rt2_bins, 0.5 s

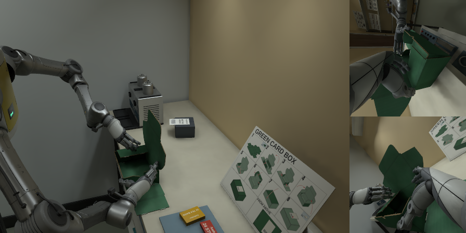R 545 -98 898, 1 100 -8, 97 1 25, 104, tips 8 -19 128, 27 148 111, 8 119 131, -5 121 128. L 576 94 920, 74 1 -67, -1 100 0, 53, tips 13 -17 134, 25 -86 135, 7 -85 135, -12 -85 132. Base. Camera 376 -1119 1651, 29 85 -43, 95 -32 -1

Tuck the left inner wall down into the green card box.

0 129 128 132 128 121 127 0 128 128 128 135 135 119 128 128 128 130 129 128 128 128 128 128 128 128 122 128 128 128 128 128 128 128 128 128 128 128 128 128 128 128
